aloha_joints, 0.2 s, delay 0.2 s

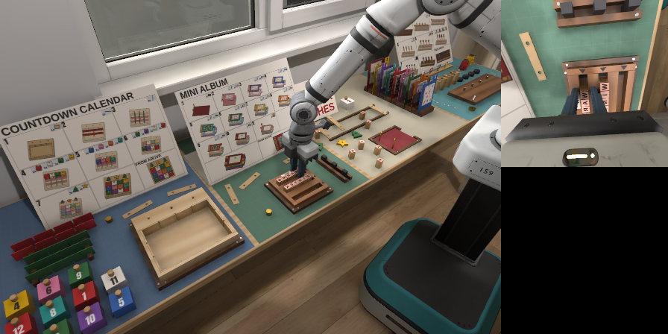R joints 51 53 93 0 34 -40, 428 -453 780, 0 0 -100, 18 98 0, 24. Torso joints 504. Base. Camera 1018 -24 1416, -51 -56 -65, -72 69 -3
[0.888, 0.921, 1.615, -0.004, 0.602, -0.706, 0.21, 0.504, 0.000, 0.000, 0.000]

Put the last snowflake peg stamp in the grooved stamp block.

[0.888, 0.908, 1.619, -0.003, 0.610, -0.706, 0.24, 0.504, 0.000, 0.000, 0.000]
